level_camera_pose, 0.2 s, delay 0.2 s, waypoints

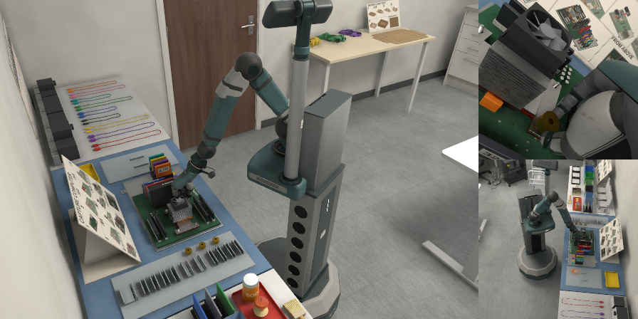R -232 1009 1181, 0 100 0, -93 0 -36, 7, tips 13 34 124, 15 68 126, 6 44 74. Base. Camera 1064, 0 57 82, 100 1 0
R442752545500600500407500464007t500500500i500500500m500500500 B500500500

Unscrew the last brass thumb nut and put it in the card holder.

R441753541500600500408500460005t501498501i501490498 B500500501
